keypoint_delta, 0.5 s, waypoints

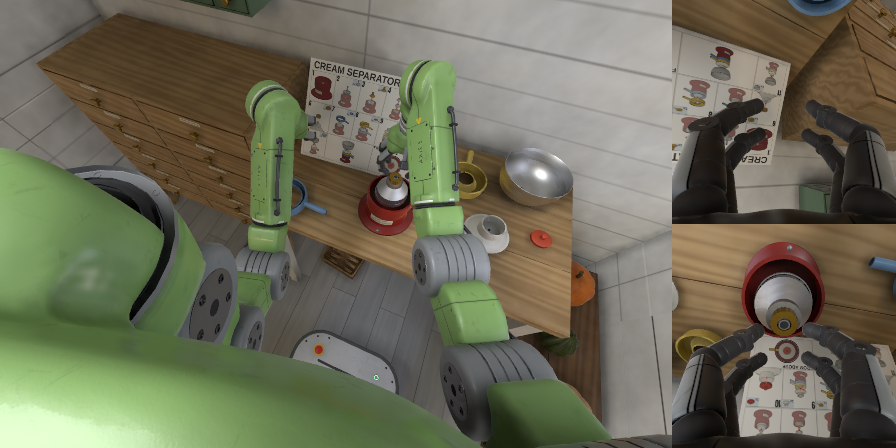R 162 549 471, 2 99 14, -98 -1 21, 40, tips 18 -28 147, 18 28 147, -18 28 147, -18 -28 147. L -110 520 572, 0 77 64, -100 0 0, 43, tips 18 29 146, 18 -29 146, -18 -29 147, -18 29 146. Base. Camera 743, 0 88 48, 100 0 0

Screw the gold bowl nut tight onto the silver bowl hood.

R498500493500496531489499497t500500500i500500500m500500500r500500500 L500500500504500500495500500t500500500i500500500m500501500r500500500 B500500500
